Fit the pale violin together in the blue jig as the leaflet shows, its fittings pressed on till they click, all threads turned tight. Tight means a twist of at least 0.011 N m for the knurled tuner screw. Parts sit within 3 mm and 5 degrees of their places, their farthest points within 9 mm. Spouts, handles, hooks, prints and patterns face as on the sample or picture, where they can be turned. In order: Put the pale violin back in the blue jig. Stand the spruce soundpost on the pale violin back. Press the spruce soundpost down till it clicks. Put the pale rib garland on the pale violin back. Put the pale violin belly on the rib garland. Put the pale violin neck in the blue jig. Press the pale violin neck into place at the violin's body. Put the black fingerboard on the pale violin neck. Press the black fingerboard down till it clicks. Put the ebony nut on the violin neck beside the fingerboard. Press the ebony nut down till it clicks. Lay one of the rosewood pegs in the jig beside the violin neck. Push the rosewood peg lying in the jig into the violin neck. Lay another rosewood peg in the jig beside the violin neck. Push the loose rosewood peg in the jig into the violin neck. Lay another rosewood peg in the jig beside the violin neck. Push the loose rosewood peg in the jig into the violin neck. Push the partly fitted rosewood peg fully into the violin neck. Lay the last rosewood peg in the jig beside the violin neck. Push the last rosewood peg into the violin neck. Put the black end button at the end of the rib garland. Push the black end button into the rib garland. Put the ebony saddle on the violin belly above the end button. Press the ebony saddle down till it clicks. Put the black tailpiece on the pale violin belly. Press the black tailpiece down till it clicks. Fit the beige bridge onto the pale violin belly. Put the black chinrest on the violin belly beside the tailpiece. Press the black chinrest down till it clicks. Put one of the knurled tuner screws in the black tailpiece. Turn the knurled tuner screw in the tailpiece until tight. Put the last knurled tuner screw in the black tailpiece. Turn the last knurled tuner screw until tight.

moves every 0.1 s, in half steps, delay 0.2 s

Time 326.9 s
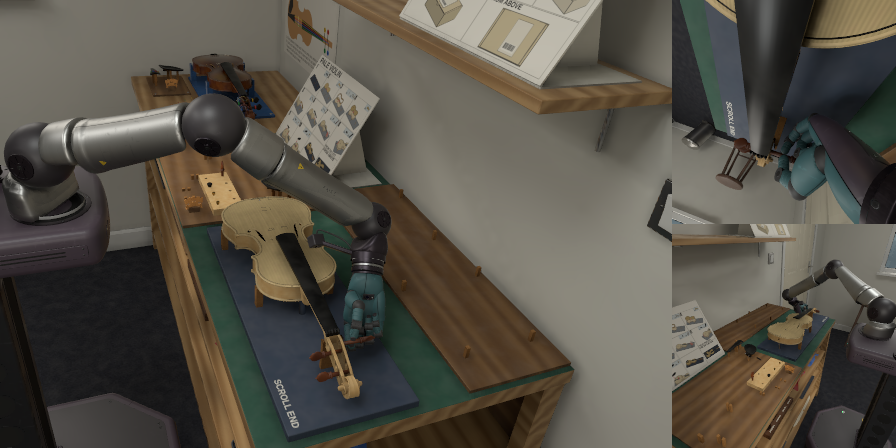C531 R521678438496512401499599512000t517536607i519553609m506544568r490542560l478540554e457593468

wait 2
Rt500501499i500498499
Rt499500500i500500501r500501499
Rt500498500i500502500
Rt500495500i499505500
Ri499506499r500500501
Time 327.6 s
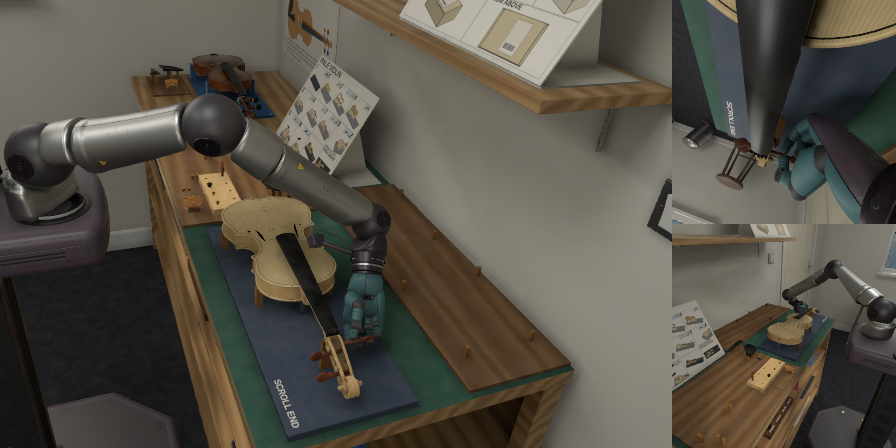C531 R521677438496511401499599512000t516536606i519554609m506544568r490542560l478540554e457593467

Rt500499500i499506499m500500502r500500502l500500502
Rt501501500m500499504l501499503
Ri500501500r500500502
Rm500499503r500500502l501499503
Rm500500502r500500502l500500502
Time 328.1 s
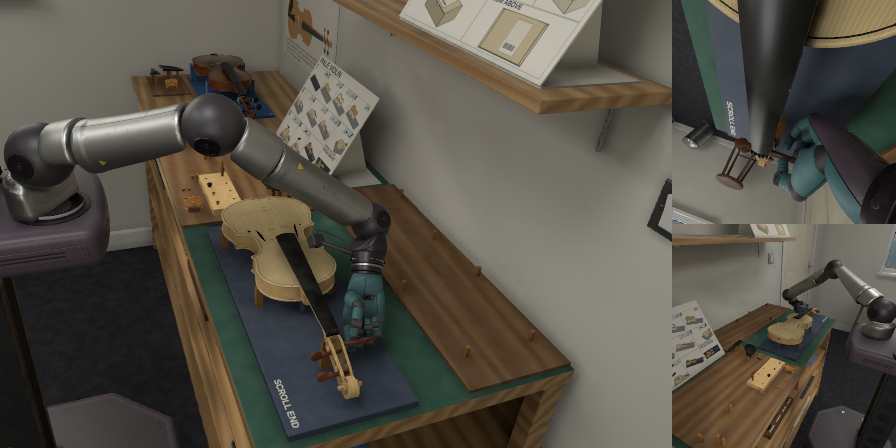C531 R521677438496512401499599512004t517533606i518561608m506543571r490542562l479539556e457593467

Rm500500502r500500502
Rm500501502l500500501
Rr500499501
hold
Rr500499501
hold
hold
Rt500496500i499504500
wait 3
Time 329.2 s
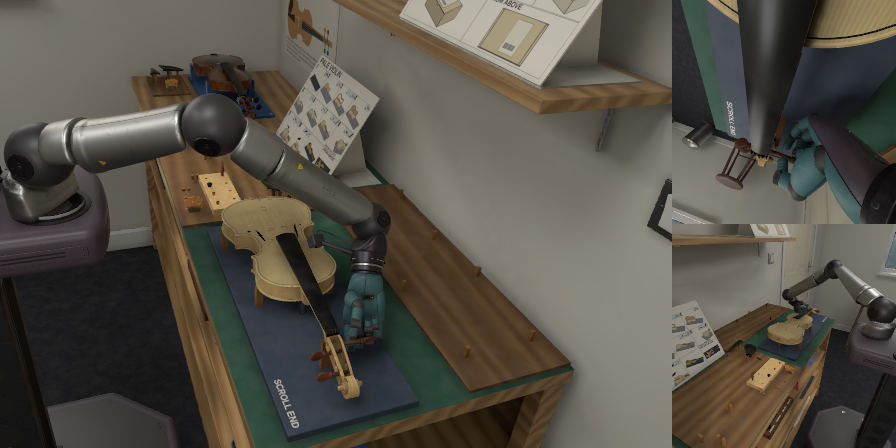C531 R521677438496512401499599512007t517531606i518563608m506544574r490540566l479539559e457593467

R498498506
R496496517
R493490528t499489501i499511500
R491478537t497483508i497521511
R492458535t498478516i497530517
